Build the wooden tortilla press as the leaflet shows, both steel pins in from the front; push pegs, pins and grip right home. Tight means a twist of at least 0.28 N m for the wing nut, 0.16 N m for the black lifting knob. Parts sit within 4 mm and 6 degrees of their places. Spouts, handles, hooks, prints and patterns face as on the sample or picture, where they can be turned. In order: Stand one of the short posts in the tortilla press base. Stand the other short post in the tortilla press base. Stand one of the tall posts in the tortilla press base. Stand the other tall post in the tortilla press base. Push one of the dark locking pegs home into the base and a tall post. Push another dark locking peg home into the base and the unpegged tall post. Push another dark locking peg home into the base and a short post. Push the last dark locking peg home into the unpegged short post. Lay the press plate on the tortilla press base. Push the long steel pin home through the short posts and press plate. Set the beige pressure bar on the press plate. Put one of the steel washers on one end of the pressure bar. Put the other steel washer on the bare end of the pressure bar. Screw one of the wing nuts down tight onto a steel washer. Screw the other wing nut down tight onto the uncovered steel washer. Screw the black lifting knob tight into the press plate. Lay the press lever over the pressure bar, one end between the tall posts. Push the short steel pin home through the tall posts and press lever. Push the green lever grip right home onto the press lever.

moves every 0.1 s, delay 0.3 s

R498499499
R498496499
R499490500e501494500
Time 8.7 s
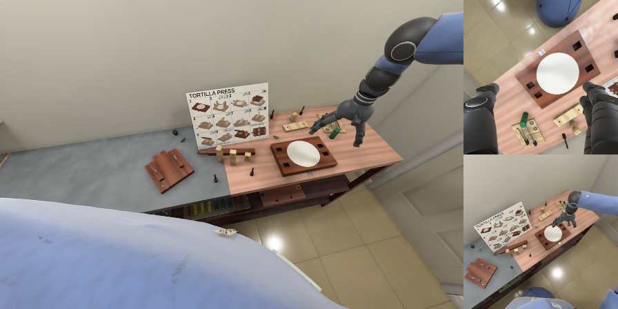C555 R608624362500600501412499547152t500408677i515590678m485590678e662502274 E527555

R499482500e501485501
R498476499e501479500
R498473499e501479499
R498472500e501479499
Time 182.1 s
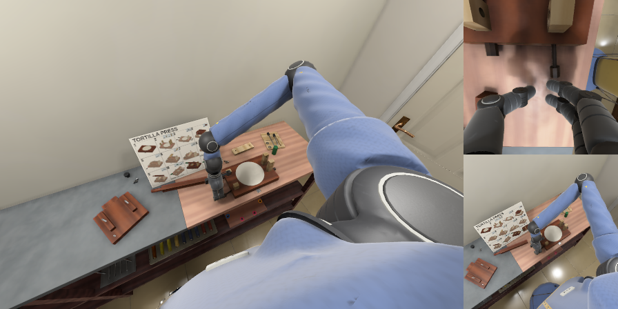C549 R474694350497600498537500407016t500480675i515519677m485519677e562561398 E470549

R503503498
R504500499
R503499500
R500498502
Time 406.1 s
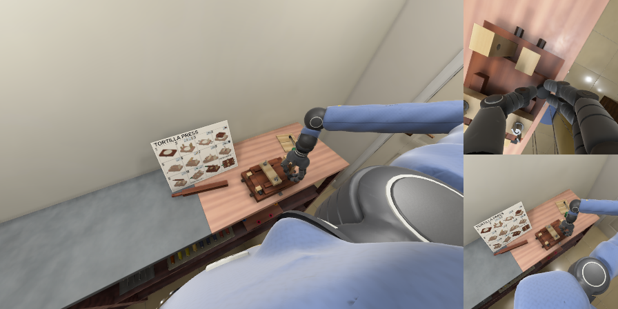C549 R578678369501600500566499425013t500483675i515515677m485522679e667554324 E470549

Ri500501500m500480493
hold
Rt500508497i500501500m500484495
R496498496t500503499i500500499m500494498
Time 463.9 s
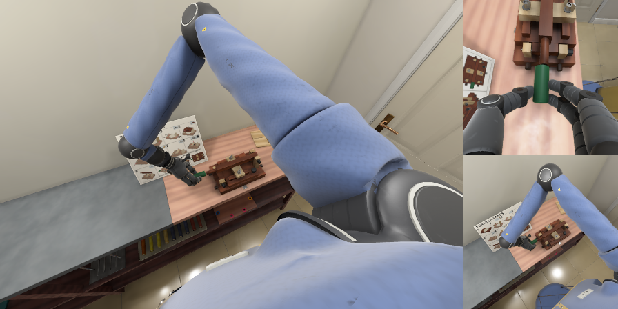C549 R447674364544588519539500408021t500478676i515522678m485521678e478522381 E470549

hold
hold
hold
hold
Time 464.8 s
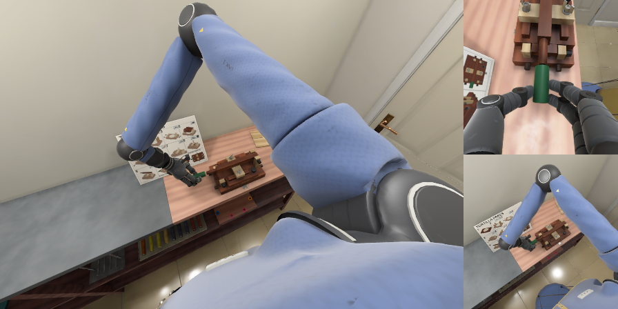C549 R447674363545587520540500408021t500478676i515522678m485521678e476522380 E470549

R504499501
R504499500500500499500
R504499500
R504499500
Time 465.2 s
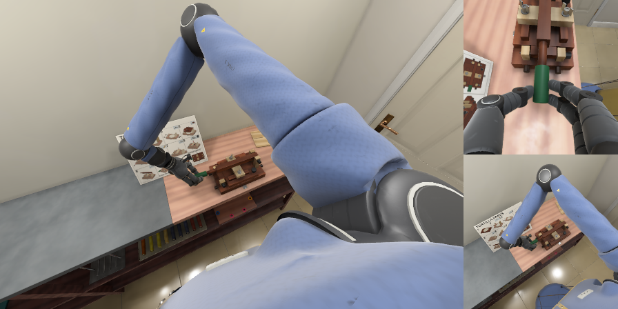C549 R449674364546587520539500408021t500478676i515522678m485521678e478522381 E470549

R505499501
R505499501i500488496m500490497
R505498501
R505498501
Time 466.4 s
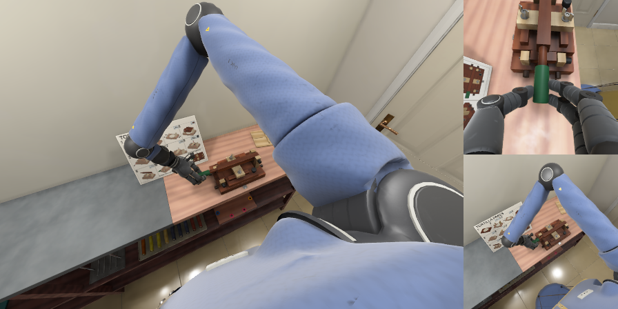C549 R454674366546586519539500408021t500478676i515522678m485521678e481522382 E470549

R514498504
R513498504
R511499504e507499503
R509499503e505499502
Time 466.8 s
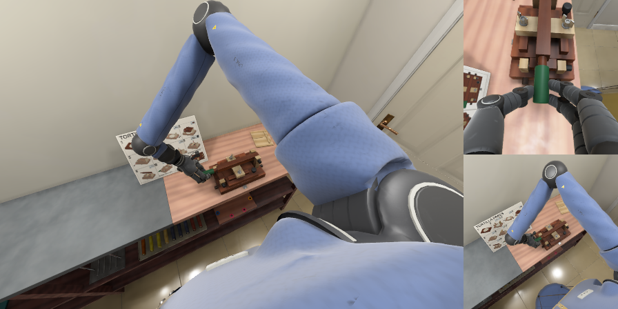C549 R459674368546587519539500408020t500479676i515521678m485520678e486521385 E470549

R508499502e503500501
R507499501e504501502
R507499502
R507499502
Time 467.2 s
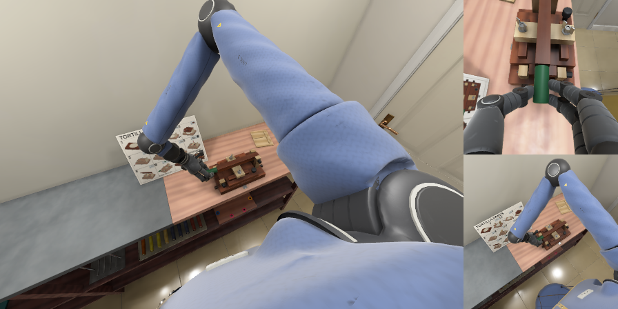C549 R463674370546586519539500408020t500479676i515521678m485520678e489520386 E470549

hold
hold
hold
R503500499
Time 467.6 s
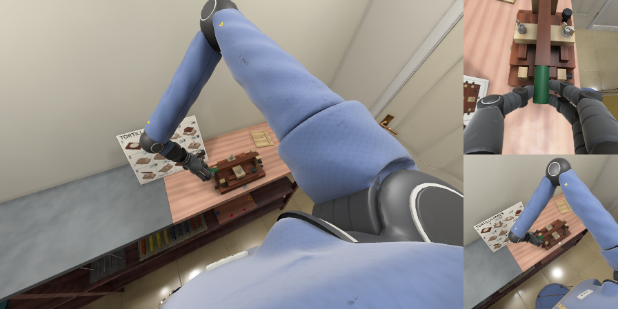C549 R465674371546587519539500408020t500479675i515521678m485521677e491520386 E470549

R501500497501500500500
R498500495500500501500
R496500494500500502500
R496499495
hold
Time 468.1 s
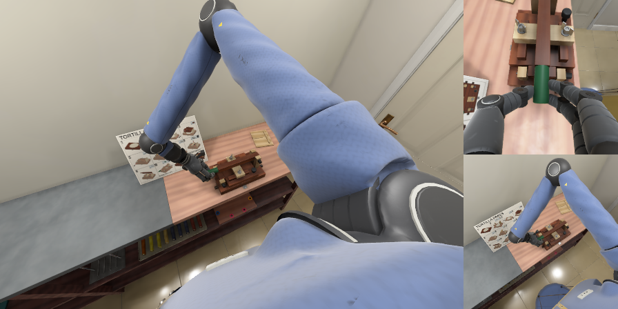C549 R464674370546587520539500408020t500479675i515521678m485521678e490520386 E470549

hold
hold
hold
Rt500527487i500478491
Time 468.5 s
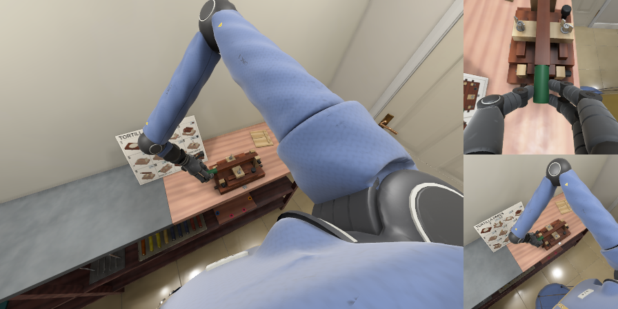C549 R463674369545587520539501408020t500479675i515521678m485521678e489520386 E470549

Rt500513495i500489496m500489496
Rt500499500i500500501m500500501
Rt500498500i500501500m500501500
Rt500498500i500503500m500503500
Rt500498499i500504499m500504499
Rt500494500i500507500m500508500
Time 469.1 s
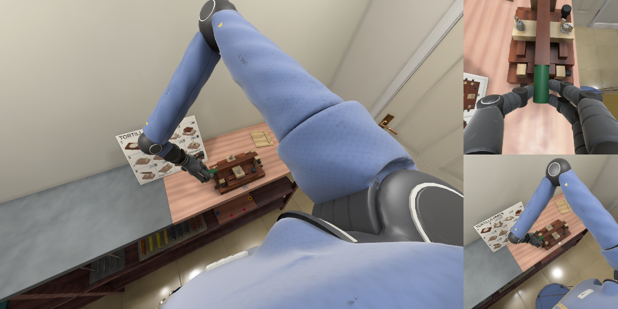C549 R463674369545587520539501408022t500477676i515522678m485521678e489520386 E470549

Rt500493501m500506500
Rt500495501
hold
hold
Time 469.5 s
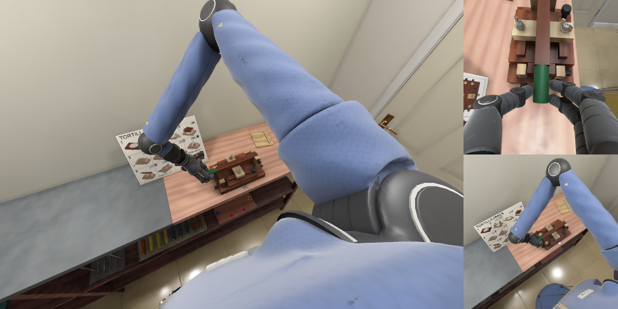C549 R463674369545587520539501408030t500473675i515526678m485526678e489520386 E470549

R498494498
R495485497
R493476495
R491469494
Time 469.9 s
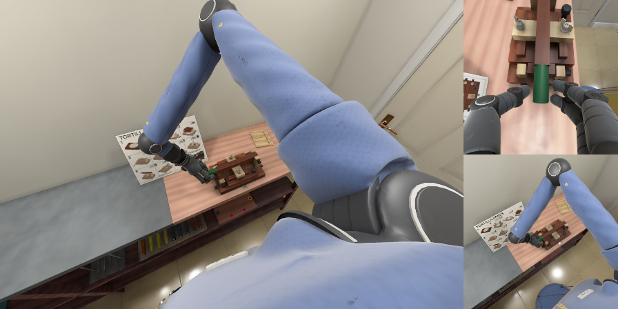C549 R463674369545587520539501408039t500469676i515530678m485530678e489520386 E470549

R492464495e497465488
R494463497e492456481
R496464497e499463485
R497465497
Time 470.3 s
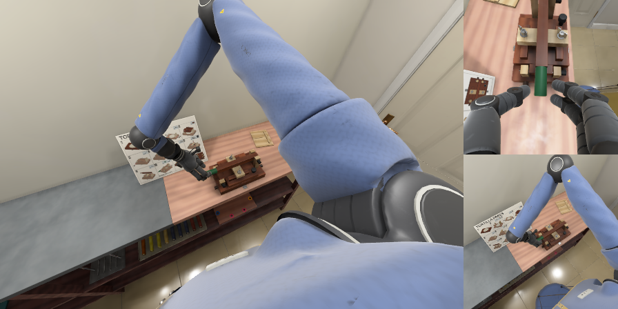C549 R460663367544587520539501408039t500469676i515530678m485530678e490513384 E470549

R498471498
R499478499
R499487499
hold
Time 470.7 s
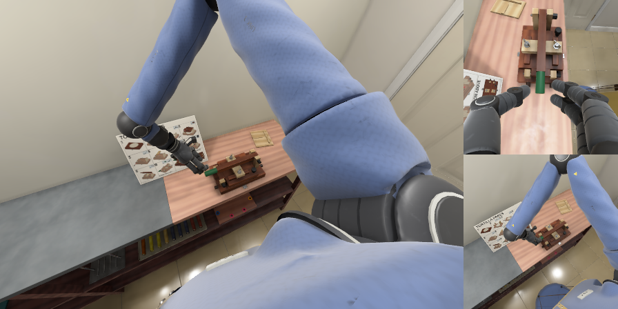C549 R458647367544587520540501408039t500469676i515530678m485530678e490496378 E470549

hold
hold
hold
hold
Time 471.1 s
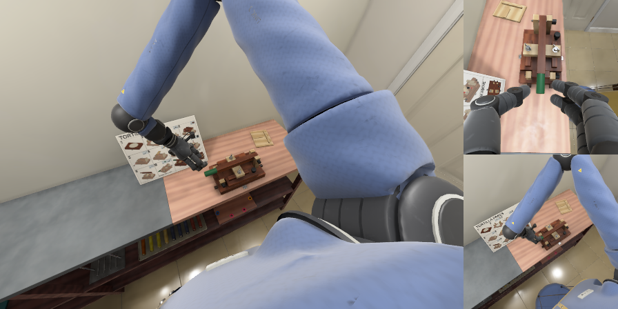C549 R458643367544587520539501408039t500469676i515530678m485530678e492492377 E470549

hold
R500499498
R500499498
hold
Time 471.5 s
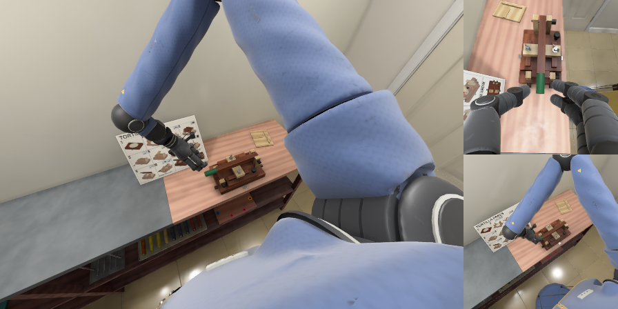C549 R458643367545587520539501408039t500469676i515530678m485530678e492492377 E470549

hold
hold
hold
hold
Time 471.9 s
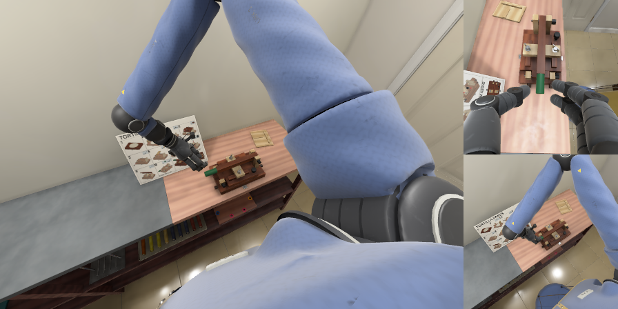C549 R458643367545587520539501408039t500469676i515530678m485530678e492492377 E470549

done
